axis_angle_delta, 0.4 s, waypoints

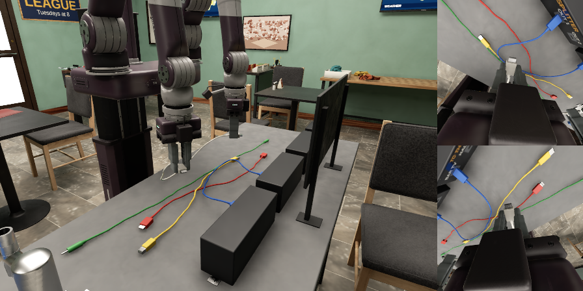R 376 -264 144, -1 0 -100, -51 -86 1, 20. L 376 16 145, 0 1 -100, 49 -87 0, 20. Base. Camera 757 -720 439, -47 80 -38, 86 52 1

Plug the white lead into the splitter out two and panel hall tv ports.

right position: 8.6 -1.4 -5.8; rotation: 0.01 -0.02 1.00 24.1; gripper: 0.0
left position: 8.6 -9.2 -5.9; rotation: -0.01 -0.01 -1.00 22.8; gripper: 0.0
base: 0.0 0.0 0.0
